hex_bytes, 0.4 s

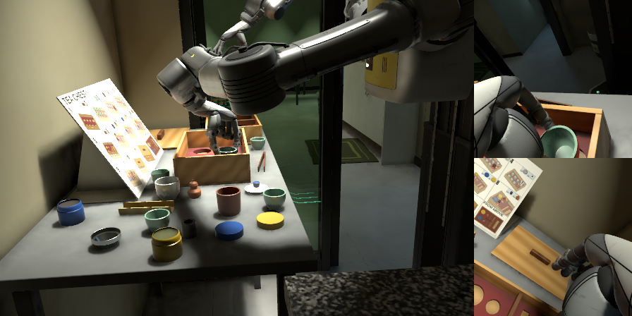R -19 88 1478, 0 100 0, -100 0 -1, 104, tips 9 -10 133, 25 112 135, 7 113 135, -11 113 131. L -42 291 1013, 12 98 -13, -74 0 -67, 29, tips 13 -18 134, 16 -78 136, 7 -48 68, -11 -47 60. Base. Camera 372, -2 30 95, 100 5 0

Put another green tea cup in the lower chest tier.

8008008008008008000008008008008008008008008008008008008007BA7FF966800800800DE2800800800800800800800800800800800800800800800
